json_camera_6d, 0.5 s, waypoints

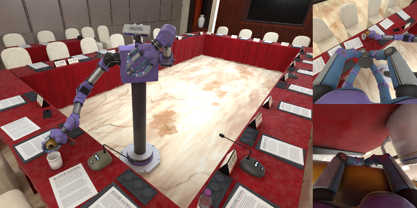R -799 331 1299, -68 72 -9, -24 -34 -91, 9, tips 0 -16 171, 14 -2 170, -2 12 169, -15 -2 171. L -141 -189 996, -74 63 25, -60 -78 17, 38, tips 0 29 177, 26 0 177, -2 -29 178, -32 0 178. Camera 1044, 3 -86 -51
{"right": {"position": [-0.799, 0.331, 1.299], "rotation": [0.688, 0.602, -0.406, -0.241, -0.338, -0.910], "gripper": 0.009, "thumb": [0.000, -0.016, 0.171], "index": [0.014, -0.002, 0.170], "middle": [-0.002, 0.012, 0.169], "ring": [-0.015, -0.002, 0.171]}, "left": {"position": [-0.141, -0.189, 0.996], "rotation": [-0.306, 0.026, -0.952, -0.603, -0.779, 0.173], "gripper": 0.038, "thumb": [0.000, 0.029, 0.177], "index": [0.026, 0.000, 0.177], "middle": [-0.002, -0.029, 0.178], "ring": [-0.032, 0.000, 0.178]}}

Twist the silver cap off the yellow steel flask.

{"right": {"position": [-0.801, 0.321, 1.295], "rotation": [0.681, 0.622, -0.387, -0.245, -0.304, -0.921], "gripper": 0.000, "thumb": [-0.003, -0.003, 0.164], "index": [0.010, 0.001, 0.169], "middle": [0.001, 0.006, 0.166], "ring": [-0.003, -0.011, 0.165]}, "left": {"position": [-0.141, -0.189, 0.996], "rotation": [-0.306, 0.026, -0.952, -0.603, -0.779, 0.173], "gripper": 0.023, "thumb": [-0.003, 0.010, 0.167], "index": [0.010, -0.009, 0.169], "middle": [-0.002, 0.003, 0.159], "ring": [0.006, 0.005, 0.154]}}
